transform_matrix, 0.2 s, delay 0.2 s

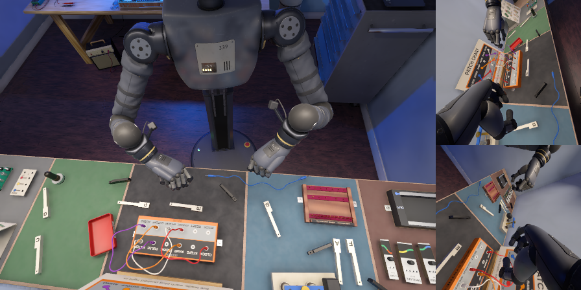R 484 -169 282, 48 -4 -88, 24 97 9, 15, tips 17 26 106, 17 68 108, 6 44 74, -10 40 66, -22 39 60. L 450 115 281, 12 7 -99, -40 92 2, 7, tips 18 -31 105, 18 -62 107, 7 -44 73, -10 -40 66, -21 -39 59. Base. Camera 698 -14 944, -47 -1 -88, 8 99 -6
right matrix: -0.846 0.240 0.475 0.484 0.252 0.967 -0.039 -0.169 -0.469 0.087 -0.879 0.282; gripper: 0.015; thumb: 0.017 0.026 0.106; index: 0.017 0.068 0.108; middle: 0.006 0.044 0.074; ring: -0.010 0.040 0.066; little: -0.022 0.039 0.060
left matrix: -0.911 -0.395 0.121 0.450 -0.389 0.918 0.072 0.115 -0.139 0.018 -0.990 0.281; gripper: 0.007; thumb: 0.018 -0.031 0.105; index: 0.018 -0.062 0.107; middle: 0.007 -0.044 0.073; ring: -0.010 -0.040 0.066; little: -0.021 -0.039 0.059
base: 0.000 0.000 0.000

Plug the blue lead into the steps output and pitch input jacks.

right index: 0.017 0.069 0.108; little: -0.021 0.039 0.060
left matrix: -0.857 -0.496 -0.141 0.431 -0.511 0.854 0.100 0.083 0.071 0.157 -0.985 0.263; gripper: 0.011; thumb: 0.018 -0.028 0.106; index: 0.018 -0.065 0.107; middle: 0.007 -0.044 0.074; little: -0.021 -0.039 0.060
